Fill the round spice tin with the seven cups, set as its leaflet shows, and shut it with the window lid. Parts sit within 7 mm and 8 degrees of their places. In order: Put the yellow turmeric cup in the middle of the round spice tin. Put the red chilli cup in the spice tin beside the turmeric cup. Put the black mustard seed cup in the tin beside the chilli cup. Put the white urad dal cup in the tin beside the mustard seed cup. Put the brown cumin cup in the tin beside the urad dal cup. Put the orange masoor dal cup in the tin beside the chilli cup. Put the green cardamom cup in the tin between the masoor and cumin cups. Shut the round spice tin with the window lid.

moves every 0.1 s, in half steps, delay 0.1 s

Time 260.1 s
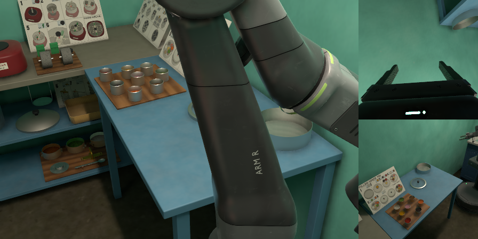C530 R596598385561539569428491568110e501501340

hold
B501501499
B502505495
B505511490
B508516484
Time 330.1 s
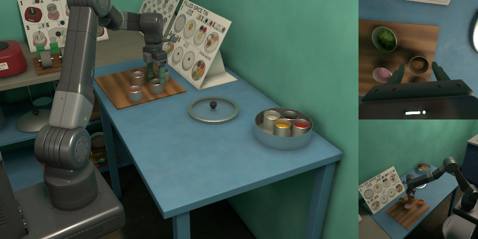C530 R469661612500600499558499419072e430560540

hold
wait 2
R502498495
hold
hold
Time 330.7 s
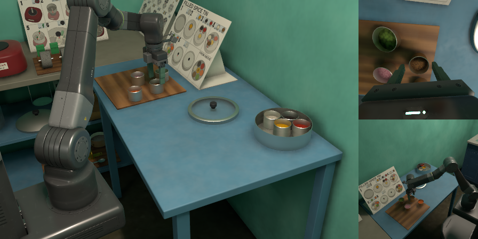C530 R469661612500600500558500419072e430560539

hold
R498504496
R497512497
R497518499
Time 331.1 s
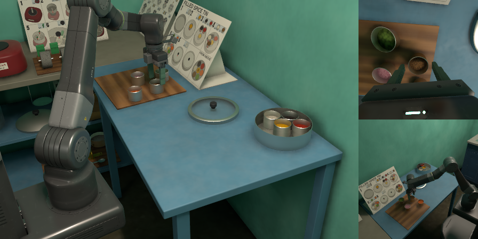C530 R469662612500600500558500419072e430560540

R499516498
R499508498
hold
R498498496
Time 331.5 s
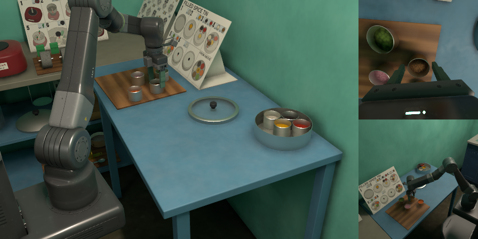C530 R469665612500600500558500419072e430561541

R500498496500500500460
R501498497500500500460
R499498498500500500460
R499498498500500500460
R499498498500500500490
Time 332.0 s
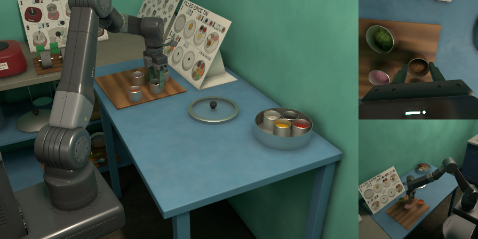C530 R469665612500600500558500419055e430561541

R499498498500500500490
R499498498500500500490
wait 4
R499482498
R500460496
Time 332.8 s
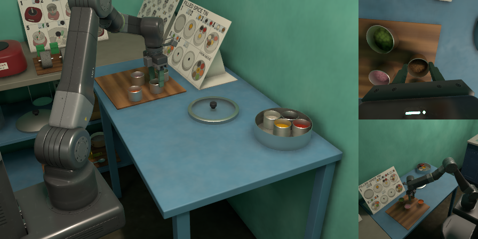C530 R469664612500600500558500419055e430560540

R505430491
R515414485500502500500
R540430463500506500500
R566464441500508500500
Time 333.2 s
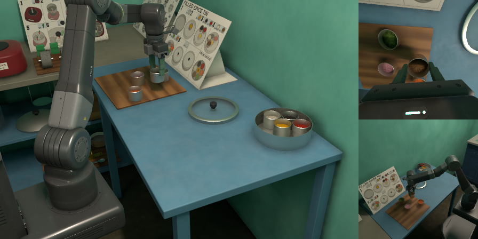C530 R473649608500600500557500418055e430556533

R580488428500510500500
R581498425500512500500
R580502424499512498500
R581500425499510498500
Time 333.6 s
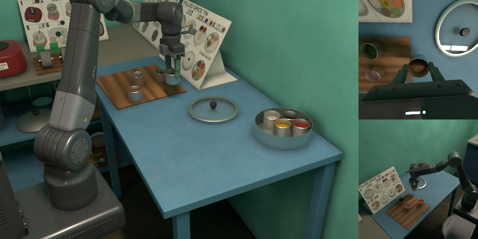C530 R491648592499600500550500413055e437553526

R583500425500510500500
R583500425500510500500
R581502425499510498500
R581502425499512498500
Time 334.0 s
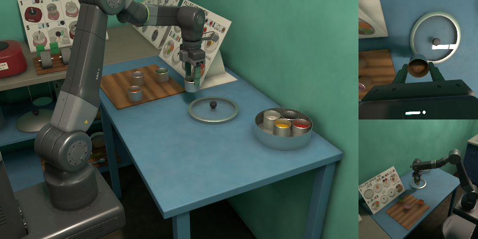C530 R509648576499600500543500410055e445553521

R581502425500512500500
R581500425500510500500
R581500425499510498500
R581502425499512498500
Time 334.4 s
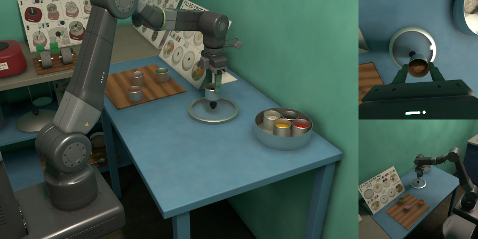C530 R527649560499600500535500406055e454555516

R581502425500512500500
R581500425500510500500
R582502427499510498500
R582502427499510498500
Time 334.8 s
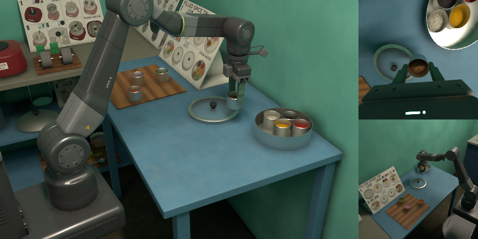C530 R545650544500600500527500404055e465559512

R580502428500510500500
R573500431500510500500
R554500448499508498500
R536500467499506498500
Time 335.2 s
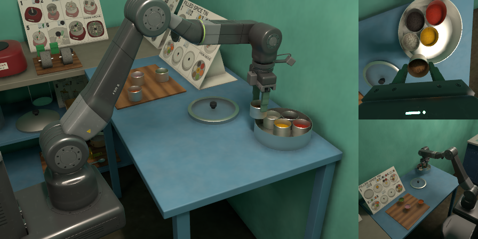C530 R561650530499600500520500402055e475565508

R515498485
hold
R498496501
hold
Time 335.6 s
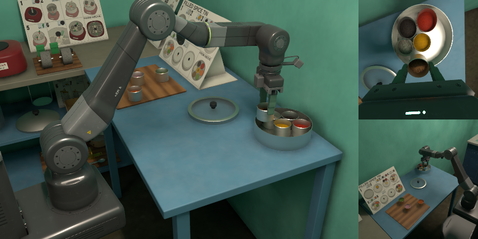C530 R563650528500600500519500402055e477566507

R498500501
R498506501500498500500
R497514503500496500500
R497526503
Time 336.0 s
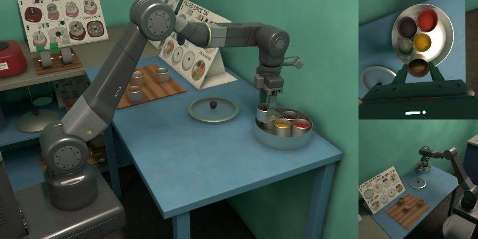C530 R563652529500600500521500402055e477566508

R498534501
R497542499
R497544499
R497536499
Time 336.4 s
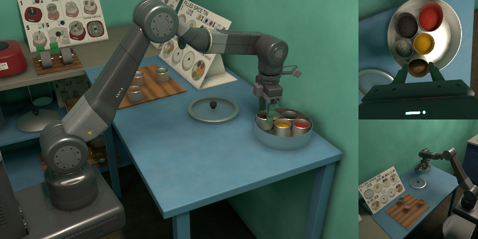C530 R563661529500600500521500402055e479568509

R497528499
R497518499
R500510500
R500504500
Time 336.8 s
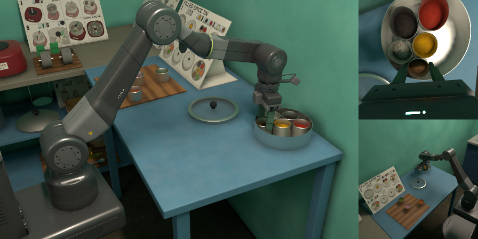C530 R563666529500600500521500402055e481570509

hold
R497500499
hold
R497500499500500500510
R497500499500500500506
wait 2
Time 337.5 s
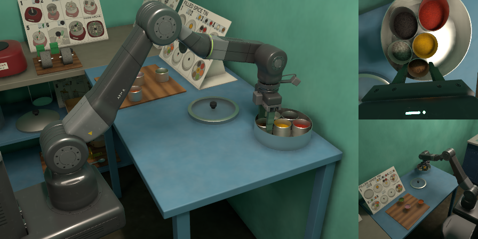C530 R563666529500600500521500402061e481570509

R498496501
R498482501
R496462502
R485438506500496500500
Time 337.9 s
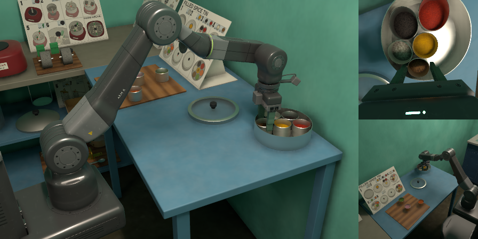C530 R563664529500600500521500402061e480569509

R468428516500490500500
R441446535500484500500
R417476549500476500503
R404494555500472500500
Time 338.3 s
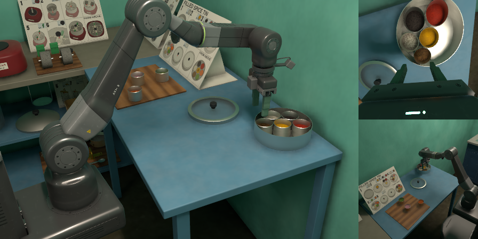C530 R554652534500600500530500405061e469560509

R402498556500474500500
R404500555500474500500
R406500554500472500500
R406500554500472500500
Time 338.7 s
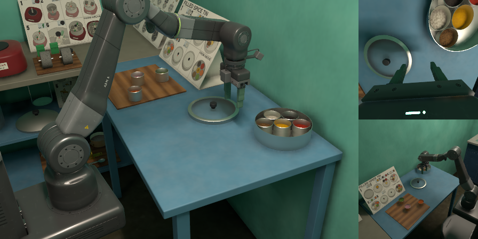C530 R533652547500600500549500413064e455553511

R404500555501474502503
R404500555501474502500
R406500554500472500500
R406500554500472500500
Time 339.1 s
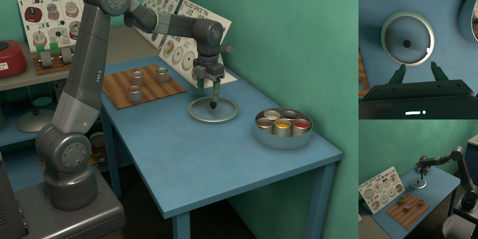C530 R513652559500600500566500425067e444549513

R406498554501472502500
R406498554501474502500
R406500554501474502503
R406500554500472500500
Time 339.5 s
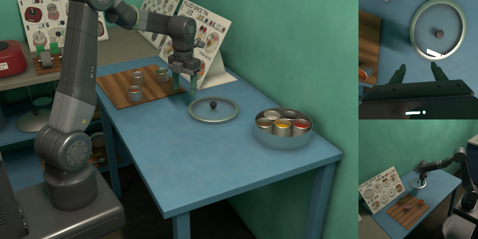C530 R492652571500600499580500440067e434547515

R406500554502472499504
R406498554503474501500
R405500552501474502500
R405500552501472502500
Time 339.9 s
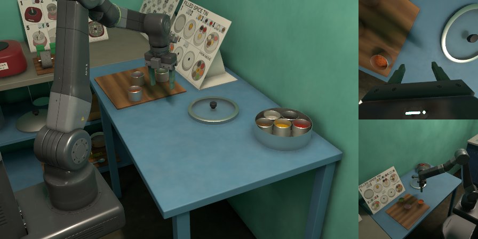C530 R472653583500600500591500458071e426547518

R408504553501472502500
R414514548500476500500
R426528541500480500500
R454534524501486502500
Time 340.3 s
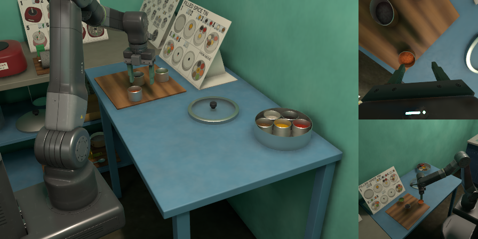C530 R452655595501600499597499476071e420549523

R482534510
R498520501
hold
R501498497
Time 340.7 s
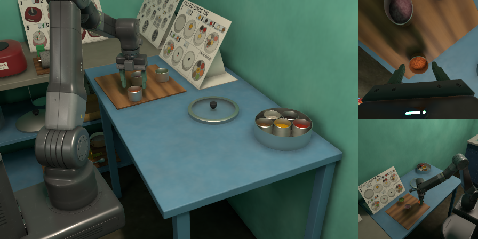C530 R448661597500600500598500480071e419550527

hold
R499500498
R498506496
R500514496
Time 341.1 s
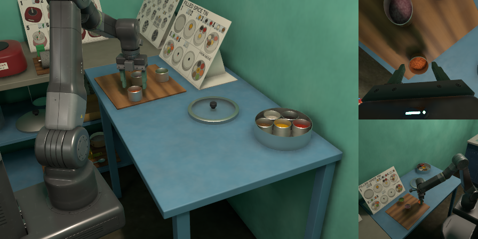C530 R448662597500600500598500480071e419550527

R500518496
R500516496
R500508496
R501502497
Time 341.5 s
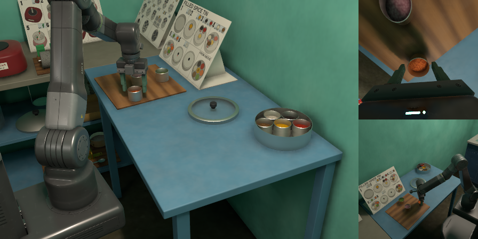C530 R448665597500600500598500480071e420551528

hold
R499498498500500500460
R499498498500500500460
R499498498502500499460
R501500497502500499460
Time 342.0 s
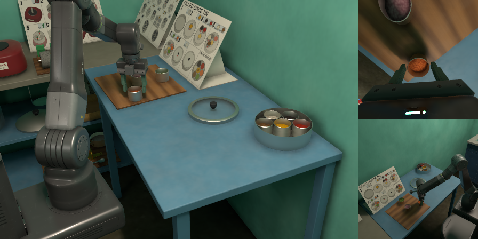C530 R448665597500600500598500480055e420551528

R501498497500500500490
R501500497500500500490
R499498498500500500490
hold
hold
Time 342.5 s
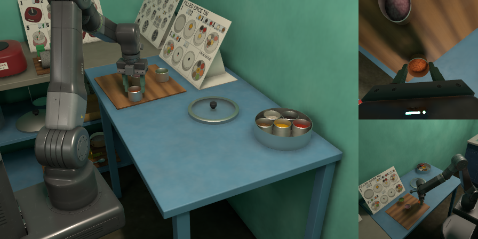C530 R448665597500600500598500480055e420551528

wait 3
R499482498
R501462497
R507434495
R515416489500498500500
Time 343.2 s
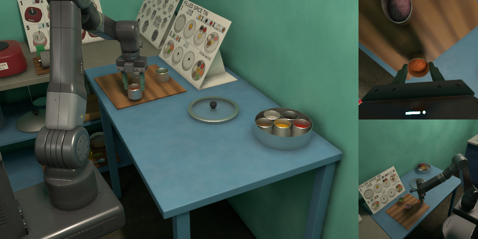C530 R448660597500600500598500480055e419549524

R544432470500496500500
R573462453500494500500
R589486444500494500500
R593496442500494500500
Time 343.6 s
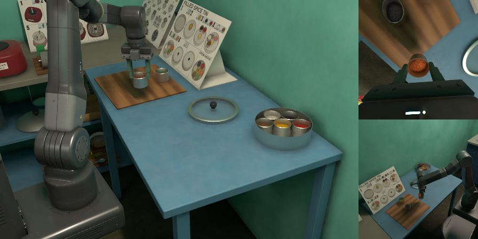C530 R457648591500600500598500483055e421546517

R592500440499494498500
R592500440499492498500
R593502442499492498500
R593502442500494500500
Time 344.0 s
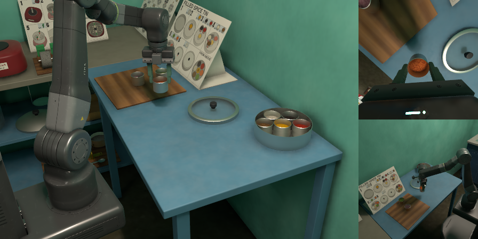C530 R480648577500600500599500489055e430546513

R592500440500494500500
R592500440499494498500
R593502442499494498500
R593502442499492498500
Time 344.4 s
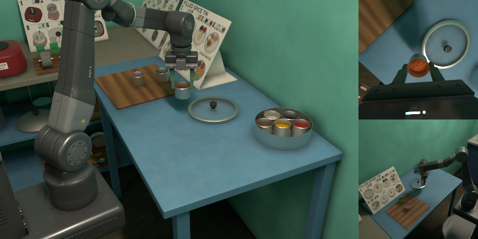C530 R500648564500600500600500493055e439547511

R592500440500492500500
R590500441500494500500
R591500443499494498500
R591502443499494498500
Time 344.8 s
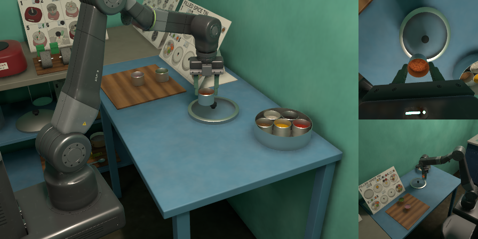C530 R521649552499600500600501499055e450551510

R592500440499494498500
R592500440500492500500
R591500443502492499500
R591502443501494497500
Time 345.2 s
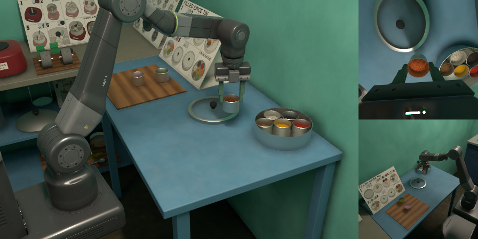C530 R541650539499600500600501504055e463556508

R591500443499494498500
R591500443499494498500
R591502443499494498500
R588502442500492500500
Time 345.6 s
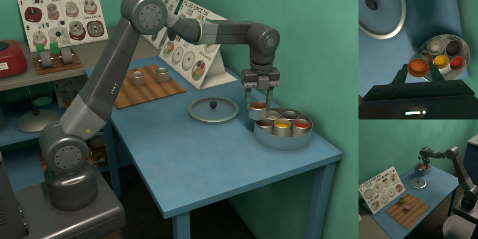C530 R559650529500600500600500508055e473563506

R587502445500492500500
R582500449499494498500
R561500460499496498500
R539498474
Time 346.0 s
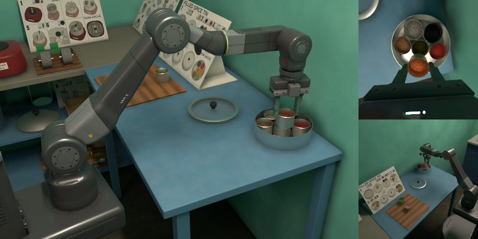C530 R580651515500600500599501514055e490577503

R517498488
R503498497
hold
hold
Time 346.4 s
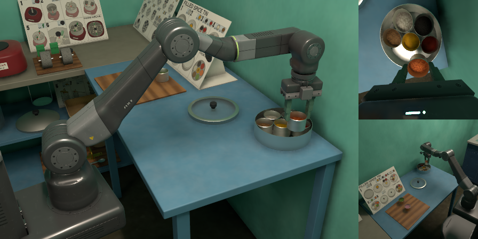C530 R584651513500600500599500515055e492580502

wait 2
R497498503
hold
R496498502
hold
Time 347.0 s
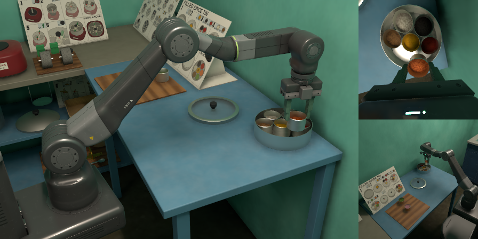C530 R584651513500600500599500515055e492580502

hold
R498506501
R496514502500502500500
R496524502
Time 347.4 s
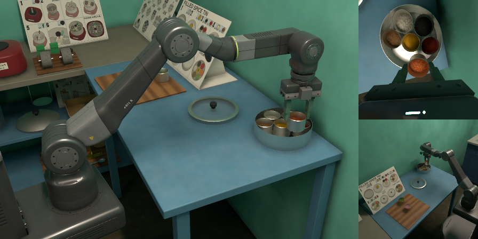C530 R584653513500600500599500514055e492580502

R498532501
R497540499
R497542499
R497534499
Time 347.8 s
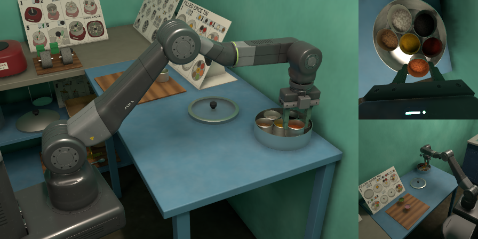C530 R583661513500600500599500514055e494581503

R498526501
R498518501
R498512501
hold
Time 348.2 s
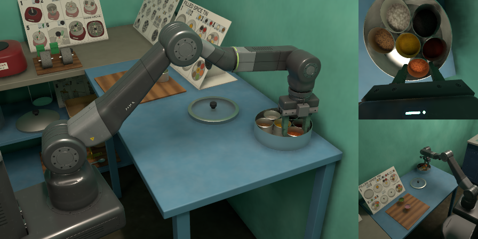C530 R584666514500600500599500514055e495583503

hold
R497498499500500500510
R497498499500500500506
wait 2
R498496501
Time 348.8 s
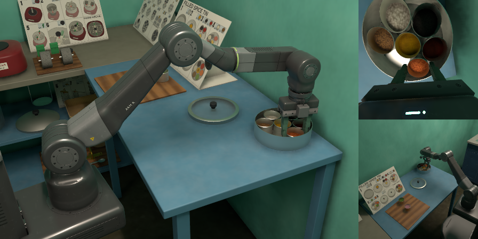C530 R584666513500600500599500514063e495583503

R498482501
R496464502
R487440510500502500500
R475428524500504500500
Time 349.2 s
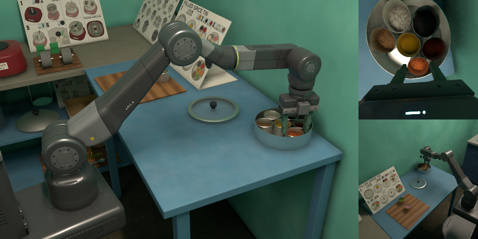C530 R583661514500600500599500513061e493580503

R456444550500506500500
R436476569500506500503
R428494580500506500500
R426498580500508500500
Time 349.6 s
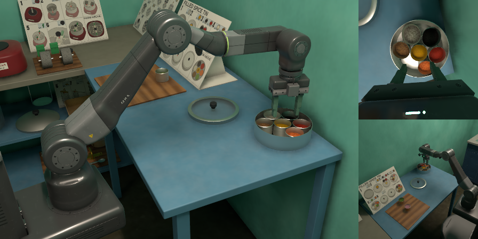C530 R573652525500600500600500509061e483571508

R425498578500508500500
R425498578500508500500
R425500578500508500500
R427500578500508500500
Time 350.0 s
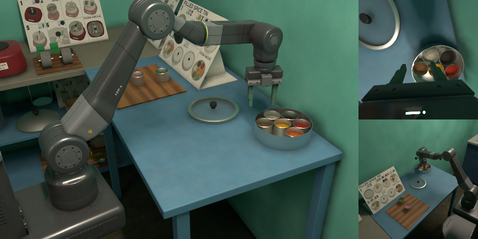C530 R557652543500600500600500503064e472565514

R427498578502508499500
R428498580503508501503
R428498580501508502500
R427500578500508500500
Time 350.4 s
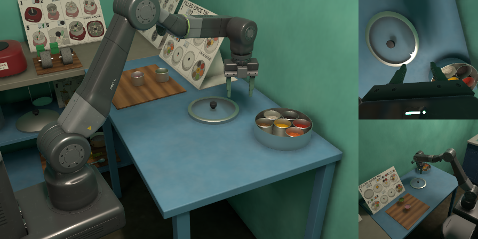C530 R541652560500600500600500497064e463562520

R427500578500508500500
R427500578500508500500
R427500578501508502500
R427498578501508502500
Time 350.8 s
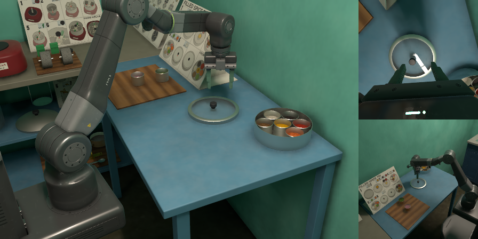C530 R525652578500600499600500491067e455561527

R429498577500508500500
R427500578502508499503
R427500578502508499500
R428500575501508502500
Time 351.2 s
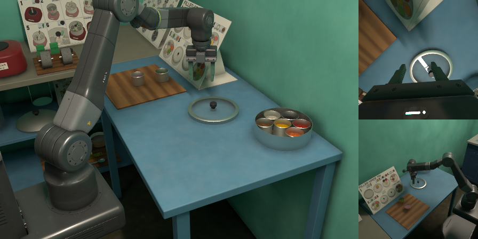C530 R510652595500600500599500484067e447562534

R429500577501508502500
R429500577500508500500
R427498578500508500500
R426498576503508501500
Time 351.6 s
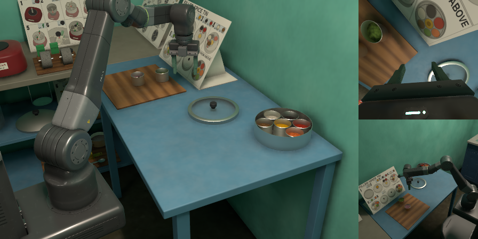C530 R494653612500600499598500478070e441565543

R428500575503506501503
R430502574500506500500
R435516570500508500500
R445528559
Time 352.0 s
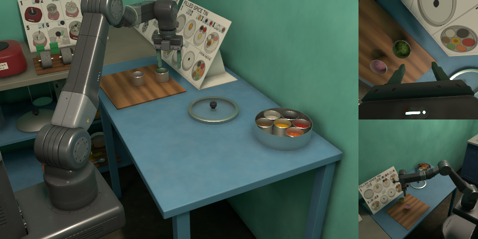C530 R478653629500600499596500473073e435572552

R467534534503504501500
R486532513
R496518500
hold
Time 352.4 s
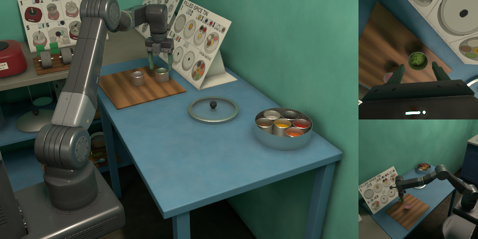C530 R472661636500600500595500470073e433576556

hold
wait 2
R502498495
hold
hold
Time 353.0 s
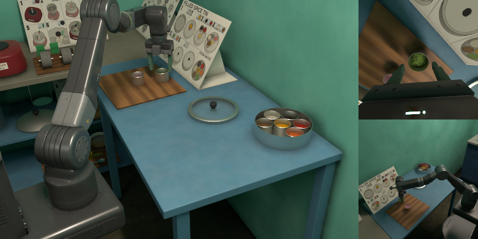C530 R473661636500600500596500470073e433575556

hold
R499504498
R498512496
R498518496
